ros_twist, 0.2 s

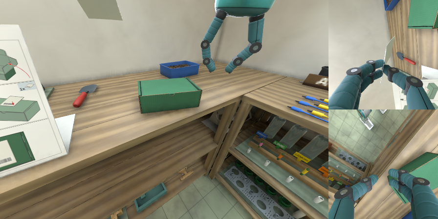R 398 -255 190, 9 0 -100, 65 76 6, 22, tips 0 -20 145, 12 18 147, -12 19 147. L 459 0 345, 92 0 -39, -38 15 -91, 0, tips 0 6 145, 12 -6 147, -12 -8 146. Base. Head -21 34. Camera 190 -32 250, 77 -30 -56, -36 -93 0

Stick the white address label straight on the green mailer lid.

right_twist: {linear: {x: 0.000, y: 0.000, z: 0.000}, angular: {x: 0.00, y: 0.00, z: 0.00}}
right_gripper: {position: 0.022}
right_thumb: {thumb_x: 0.000, thumb_y: 0.000, thumb_z: 0.000}
right_index: {index_x: 0.000, index_y: 0.000, index_z: 0.000}
right_middle: {middle_x: 0.000, middle_y: 0.000, middle_z: 0.000}
left_twist: {linear: {x: 0.000, y: 0.000, z: 0.000}, angular: {x: 0.00, y: 0.00, z: 0.00}}
left_gripper: {position: 0.000}
left_thumb: {thumb_x: 0.000, thumb_y: 0.000, thumb_z: 0.000}
left_index: {index_x: 0.000, index_y: 0.000, index_z: 0.000}
left_middle: {middle_x: 0.000, middle_y: 0.000, middle_z: 0.000}
cmd_vel: {linear: {x: 0.030, y: -0.174}, angular: {z: 0.15}}
head: {pan: 0.00, tilt: 0.00}
